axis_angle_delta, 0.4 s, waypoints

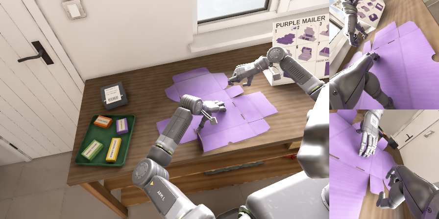R 643 -227 41, 19 13 -97, 33 92 19, 27, tips 17 19 106, 16 78 107, 6 43 74, -10 40 66, -21 39 60. L 532 -25 -3, 1 -2 -100, -31 95 -2, 96, tips 15 37 106, 21 -130 107, 4 -131 107, -13 -131 104, -30 -124 85. Base. Camera 37 274 770, 65 -12 -75, -33 -93 -14

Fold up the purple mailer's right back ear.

right position: 0.4 0.7 -2.7; rotation: 0.94 -0.34 0.01 6.2; gripper: 2.9; thumb: -0.1 -0.3 0.1; index: 0.0 0.0 0.0; middle: 0.0 0.0 0.0; ring: 0.0 0.0 0.0; little: 0.0 0.0 0.0
left position: -0.1 0.2 -1.1; rotation: 0.71 0.69 -0.10 1.0; thumb: -0.2 -0.5 0.4; index: 0.0 0.0 0.0; middle: 0.0 0.8 0.4; ring: 0.0 0.0 0.0; little: 0.0 -0.1 -0.1
base: 0.0 0.0 0.0
